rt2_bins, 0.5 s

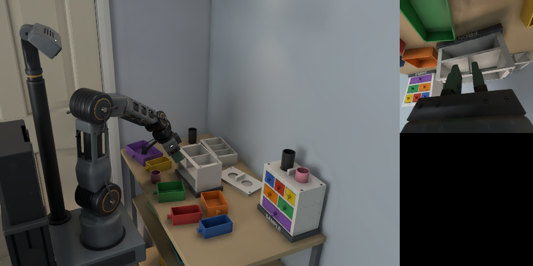R 415 144 146, 45 -6 -89, 14 99 0, 24. Base. Camera -142 -1053 870, 44 79 -42, 88 -47 2

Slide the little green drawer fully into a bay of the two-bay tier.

0 70 129 94 129 138 101 191 128 128 128
